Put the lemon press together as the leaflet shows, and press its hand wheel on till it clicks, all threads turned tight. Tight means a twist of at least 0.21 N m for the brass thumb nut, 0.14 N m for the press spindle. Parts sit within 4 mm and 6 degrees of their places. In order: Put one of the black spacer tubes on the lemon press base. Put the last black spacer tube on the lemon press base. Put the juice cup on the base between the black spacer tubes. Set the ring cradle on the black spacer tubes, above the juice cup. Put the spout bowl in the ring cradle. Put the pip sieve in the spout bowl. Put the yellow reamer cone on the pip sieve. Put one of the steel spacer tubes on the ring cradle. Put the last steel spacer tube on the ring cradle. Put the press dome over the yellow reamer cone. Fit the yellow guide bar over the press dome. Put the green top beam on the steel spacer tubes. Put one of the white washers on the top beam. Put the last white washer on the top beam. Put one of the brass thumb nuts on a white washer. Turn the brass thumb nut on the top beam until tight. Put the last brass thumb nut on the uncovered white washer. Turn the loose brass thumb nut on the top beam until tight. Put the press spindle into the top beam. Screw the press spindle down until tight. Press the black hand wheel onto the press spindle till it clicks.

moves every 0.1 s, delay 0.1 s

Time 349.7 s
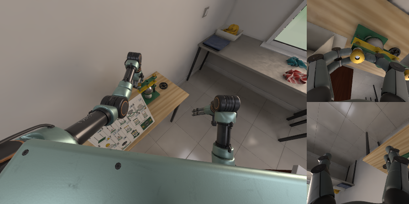C558 R583645320514596526401511513126t500425646i512574647m488574647e572629236 L473652383500600500543500590026t500524630i512480631m488480631e458600305

L499499499500516500500t500497499i500501499m500501499
L499499499500526500500t500493497i500503498m500503498
L500499499500539500500t500492496i500506497m500505497
L500499499500547500500
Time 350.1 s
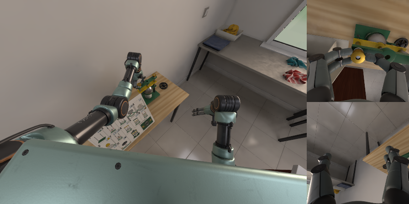C558 R583645320514596526401512513126t500425646i512574647m488574647e572630236 L473652383500600500569500572024t500522629i512481630m488482630e458600305

L499498499500551499500t500493498i500506498m500507498
L499498498500552499500t500493498
L499498499500551500500
L499499499500551500500
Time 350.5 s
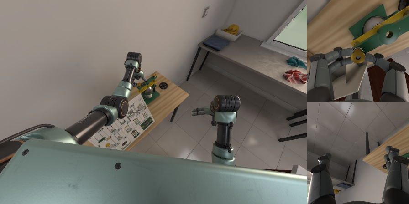C558 R583645320514596526401511513126t500425646i512574647m488574647e572629236 L473652383500600500600500504022t500522629i512483630m488483630e458600305

L499499499501552500500
L499499498501552500500
L499499498500552500500
L499499499499552500500
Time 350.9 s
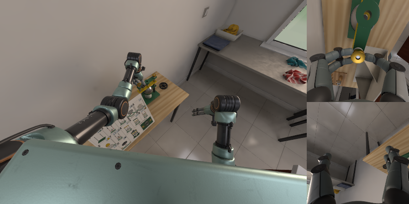C558 R583645320514596526401511513126t500425646i512574647m488574647e572630236 L473652384500600501573501432022t500522629i512483630m488483630e458600305

L499499499500552500500
L499499498500551500500
L499499499500552500500
L499499499500553500500
